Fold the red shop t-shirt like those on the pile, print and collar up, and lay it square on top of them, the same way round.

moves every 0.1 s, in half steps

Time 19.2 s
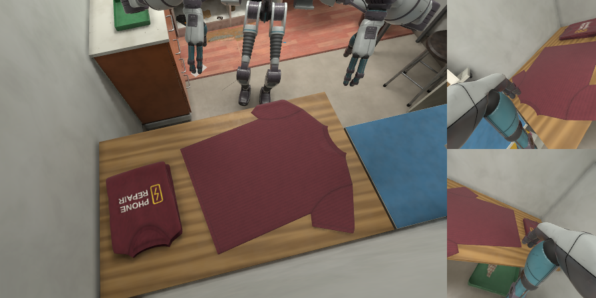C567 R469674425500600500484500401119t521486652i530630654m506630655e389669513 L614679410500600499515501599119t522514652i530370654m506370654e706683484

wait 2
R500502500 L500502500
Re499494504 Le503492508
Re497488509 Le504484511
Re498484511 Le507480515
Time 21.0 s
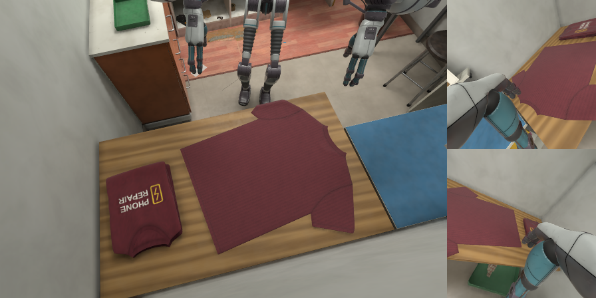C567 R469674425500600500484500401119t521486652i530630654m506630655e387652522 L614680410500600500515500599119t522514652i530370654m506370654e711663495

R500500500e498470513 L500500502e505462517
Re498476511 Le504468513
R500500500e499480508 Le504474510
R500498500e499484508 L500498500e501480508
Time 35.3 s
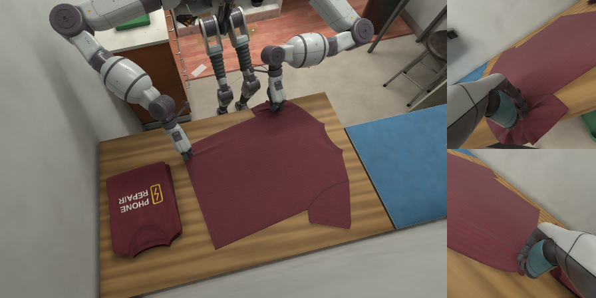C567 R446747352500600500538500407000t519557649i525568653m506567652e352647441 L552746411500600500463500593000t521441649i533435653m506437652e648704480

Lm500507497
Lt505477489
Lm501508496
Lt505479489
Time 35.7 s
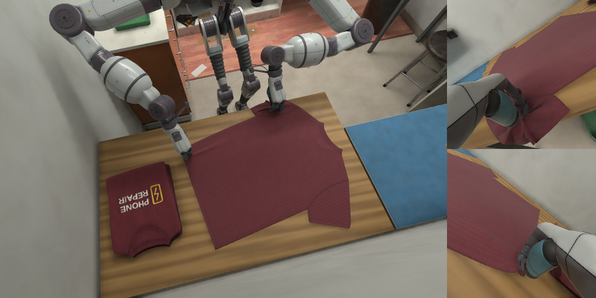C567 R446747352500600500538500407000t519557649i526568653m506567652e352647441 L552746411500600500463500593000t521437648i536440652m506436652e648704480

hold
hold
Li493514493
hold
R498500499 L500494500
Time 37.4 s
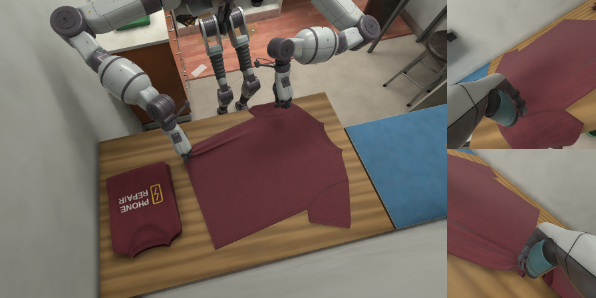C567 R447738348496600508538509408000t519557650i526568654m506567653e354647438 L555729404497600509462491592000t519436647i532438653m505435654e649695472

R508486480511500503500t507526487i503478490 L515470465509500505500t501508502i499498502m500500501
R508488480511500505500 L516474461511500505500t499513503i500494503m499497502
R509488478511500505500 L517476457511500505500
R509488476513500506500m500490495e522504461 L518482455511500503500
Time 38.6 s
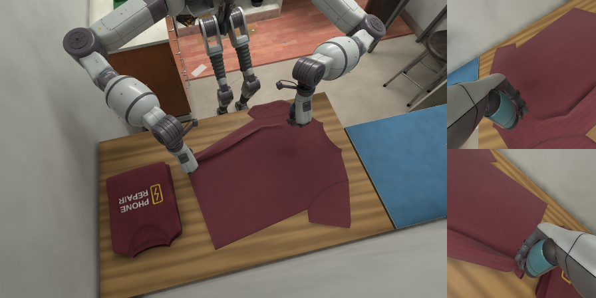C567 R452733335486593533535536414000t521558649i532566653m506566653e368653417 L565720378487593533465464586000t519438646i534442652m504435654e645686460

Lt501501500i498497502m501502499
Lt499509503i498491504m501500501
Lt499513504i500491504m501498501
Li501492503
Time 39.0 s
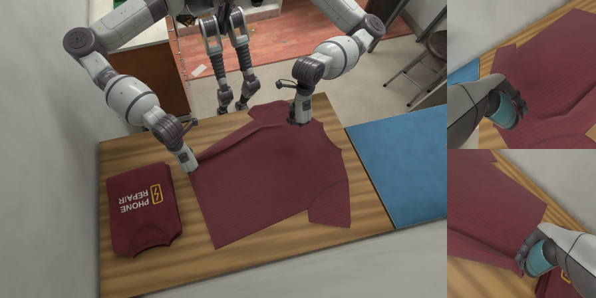C567 R452733335486593533535536414000t521558649i532566653m506566653e368653417 L565720379487594533464465587000t518439646i532438654m504434655e645686460

L502502499t499512503
R502500501 Lt500503501i500499500m500501500
Lt503486495i498510495m501506497
Lt502509502i498502500m500502500
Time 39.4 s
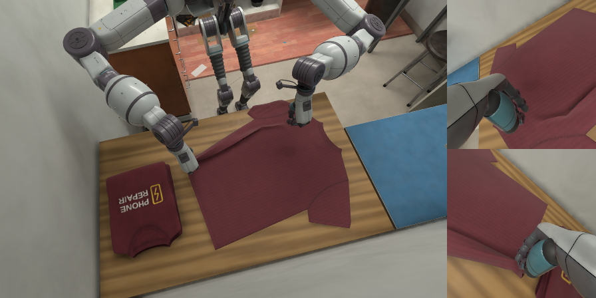C567 R453733335486593533535536414000t521558649i532566653m506566653e368653417 L565720379487594533464465587000t518447649i533435655m505434655e645686461

Lt501509503
Lt500509503i499498501m500500501
Lt500503502
Lt501500501i499501499
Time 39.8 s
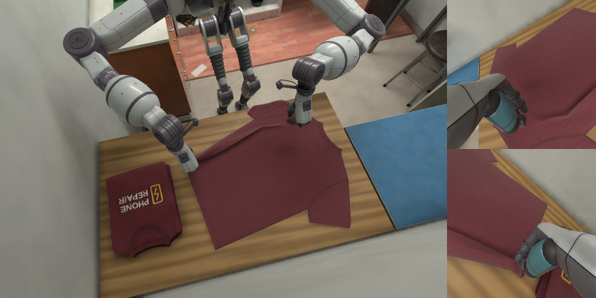C567 R453733335486593533535536414000t521558649i532566653m506566653e368653417 L565720379487594533464465587000t519456652i531435655m505435655e645686461

L496502505t501499501i499495500m501495500
L489504522496500499500i499495500
L482508538494500498500t501500501i500494500m500495500
L476512551492500498500i500497500
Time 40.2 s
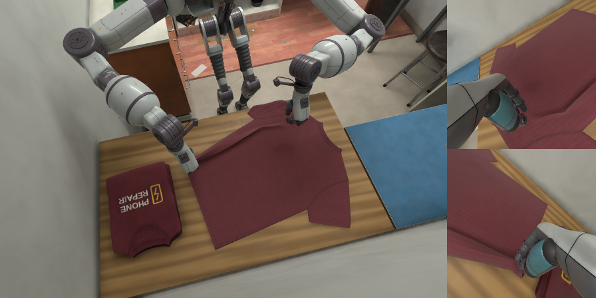C567 R453733335486593533535536414000t521558649i532566653m506566653e368653417 L563721383488594531464467587004t520455653i530430655m506430655e646688463

L475514555490500497500t501501500i499498499m500498499
L474518557491500495500t501502500i499498499m500498499e508514521
L474522557491500495500t501501500e507514519
L474524557491500495500t500502500i500497500m500497500e505518518
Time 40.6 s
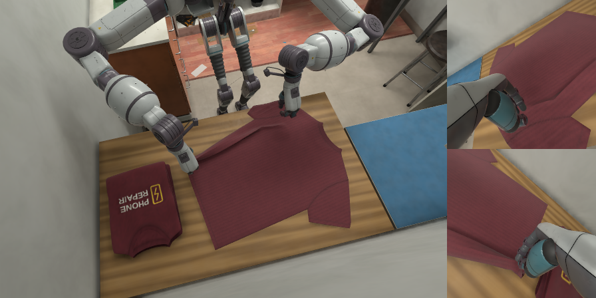C567 R453733335486594533535535413000t521558649i532566653m506566653e368653417 L557725395491597523463475590008t521457653i530428654m505428654e648691467

L475528555491500495500t500503500m500497500
L477530547489500497500i500497500m500497500
L480534544489500497500t500503500m500498500
L484534539489500495500t500503500i500497500m500498500
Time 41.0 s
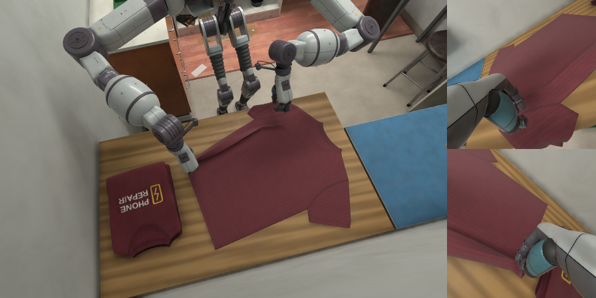C567 R453733335486593533535536414000t521558649i532566653m506566653e368653417 L552732405494599514462484591014t521459653i530424654m505424654e648697472

L484536531489500495500m500497500
L486538525489500495500t500502500i500498500e498518514
L490538520491500495500e500516513
L495536515490500497500
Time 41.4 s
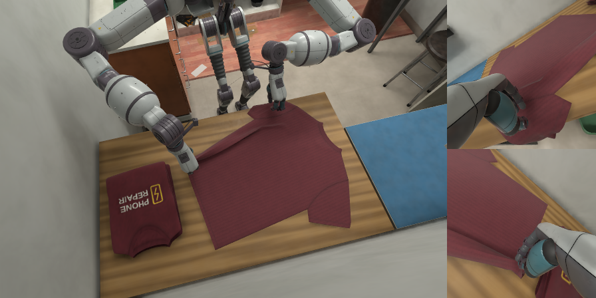C567 R453733335486593533535535414000t521558649i532566653m506566653e368653417 L550738410497600507462493592019t521462653i530422654m505422654e647701475

L497534511490500497500
L496528505492500498500
L498524499494500498500
L502514492
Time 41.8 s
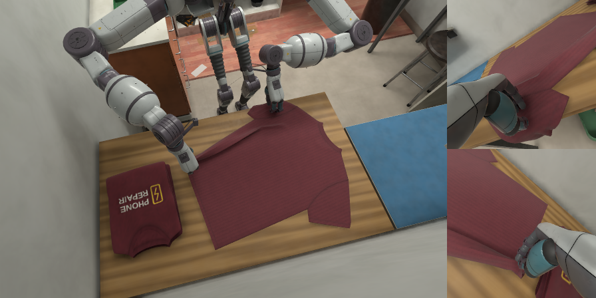C567 R453733335486593533535535413000t521558649i532566653m506566653e368653417 L549746412500600500462500592020t521462653i530422654m505422654e647705478

L507504483
L511506476t501500500i500499501
L512506472i500498501e506488495
L514506469m501499501
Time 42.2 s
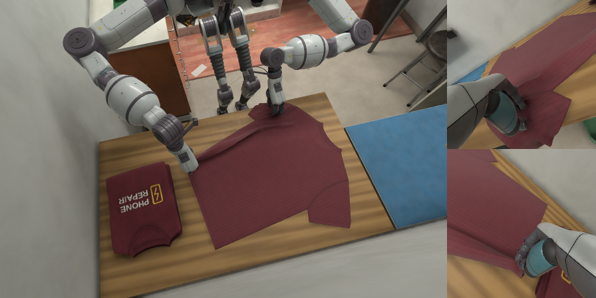C567 R453733335486593533535535413000t521558649i532566653m506566653e368653417 L551746407500600500462500592020t521463653i530423654m505422654e647703477

L514506467
L515506465i501497501
L517506465m500498501
L517506465i500496501
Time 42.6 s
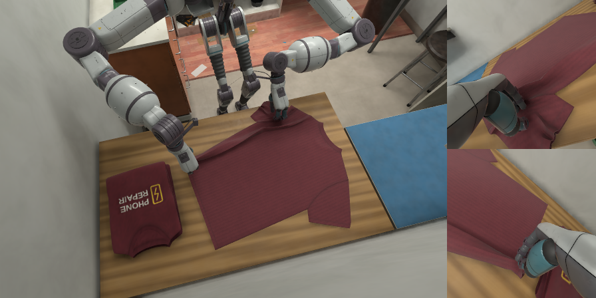C567 R453733335486593533535535413000t521558649i532566653m506566653e368653417 L554746400500600500462500592020t521463653i530423654m506422654e648702476

L514506467i500496501e502488492
L513506471m499498501
L512506472
L511506476i500496501
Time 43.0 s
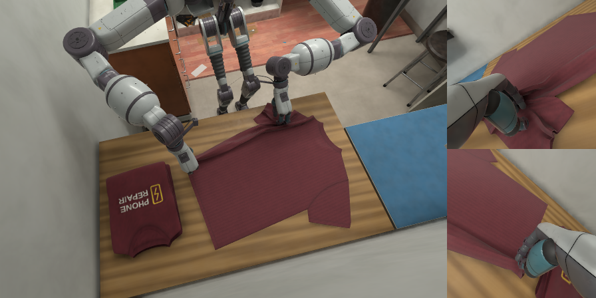C567 R453733335486594533535535413000t521558649i532566653m506566653e368653417 L556746394500600500462500592021t521463653i530422654m506422655e648700475

L510506480
hold
hold
Lt501499501
hold
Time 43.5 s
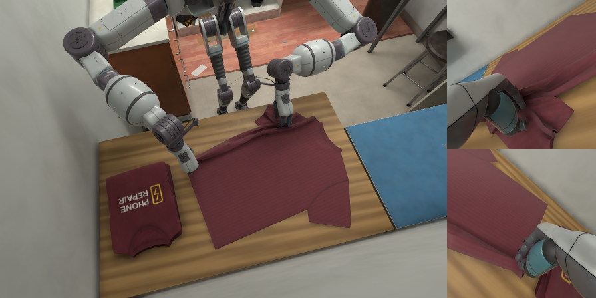C567 R453733335486593533535535413000t521558649i532566653m506566653e368653417 L558746392500600500462500592021t521463654i530421655m505421655e648700475

hold
Lm500498500
hold
Lt501500499
Li500499500
Lm501500500
L501502498t500504500i500496500m501497500
L500492500t500502500i500497500m500498500
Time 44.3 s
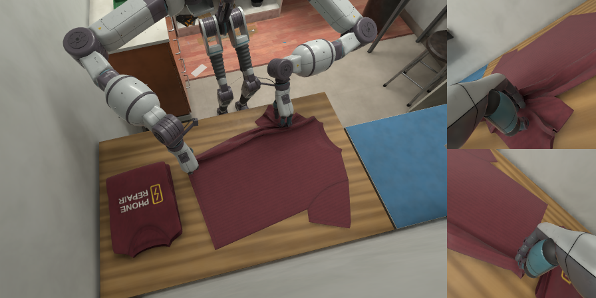C567 R453733335486593533535535413000t521558649i532566653m506566653e368653417 L558746392500600500462500592023t522463653i530420655m506420654e648700474

L499484502t500506500i500493500m500495500
L499478504t500502500i500498500m500499500
L498478508t500504500i500498500m500497500
L497480511t500501500m500499500
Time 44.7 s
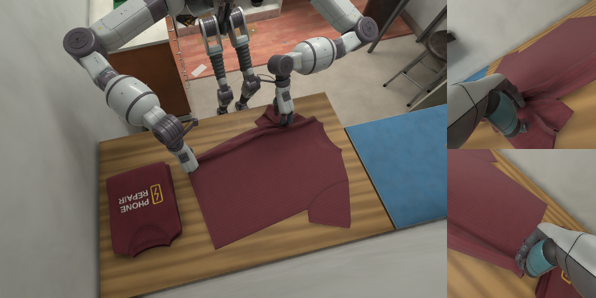C567 R453733335486593533535536414000t521558649i532566653m506566653e368653417 L557741393500600500462500592032t522468653i530415655m506416654e648699474

L493486515t500504500i500497500m500496500e502490494
L492492519t500502500i500498500m500498500e501494496
L491498522t500504500i500497500m500497500
L491504524t500506500i500495500m500495500
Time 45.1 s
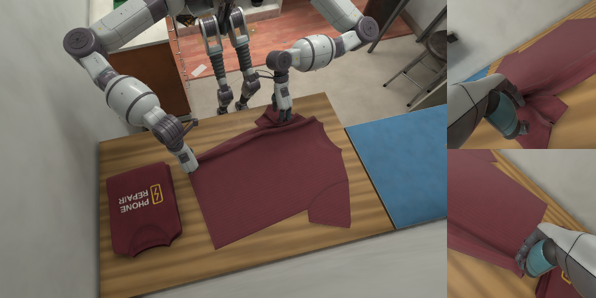C567 R453733335486593533535536414000t521558649i532566653m506566653e368653417 L555740397500600500462500592038t522471653i530412655m506412654e649698474

L490508526t500509500i500492500m500492500
L489512530i500494500
L489516528
L491516524
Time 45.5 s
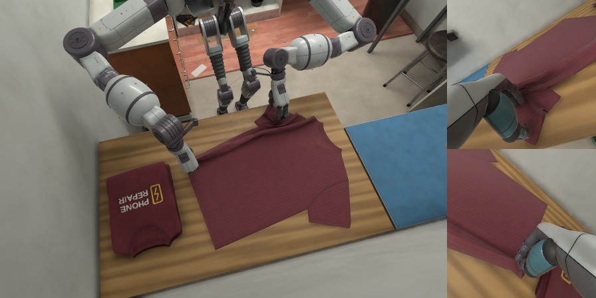C567 R453733335486593533535536414000t521558649i532566653m506566653e368653417 L553742403500600500462500592053t521479653i530405655m506405655e648701476

L493516517
L498518508e499502502
L499516502
L500512500
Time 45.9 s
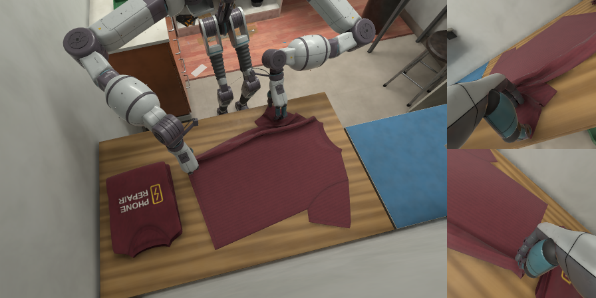C567 R453733335486593533535536414000t521558649i532566653m506566653e368653417 L552745405500600500462500592053t521479653i530405655m506405654e648702477

L500508500
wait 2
Lt500498500i500502500m500502500
Lt500495500i500503500m500501500
Lt501490499i500506499m500503500
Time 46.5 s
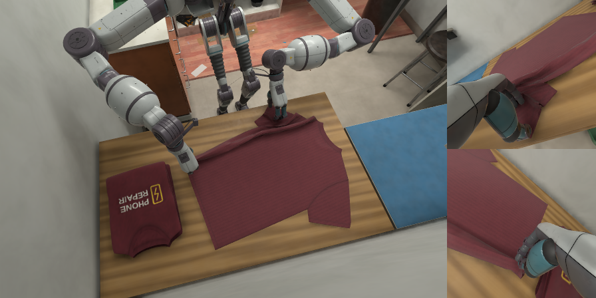C567 R453733335486593533535535413000t521558649i532566653m506566653e368653417 L552746405500600500462500592051t521478653i530407655m506406654e648702477

Lt501486498i500508499m500504499
Lt501485497i500509498m500505499
Lt500489498i500508499m500505499
Lm500504500
